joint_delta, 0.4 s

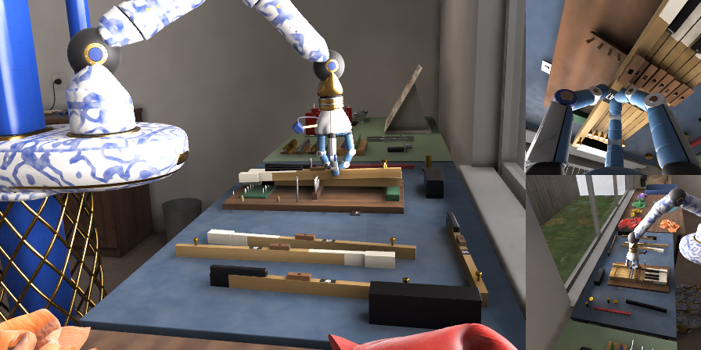R joints -32 54 -10 87 9 38 -70, 550 220 839, 5 -2 -100, 1 100 -2, 6, tips 0 -16 145, 5 7 142, -5 7 142. Torso joints 584. Base. Camera 684 -1070 1137, -23 94 -23, 97 23 -5

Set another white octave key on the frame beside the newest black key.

R508515506487502506496508t500525485i479484482m521484482 B500500500
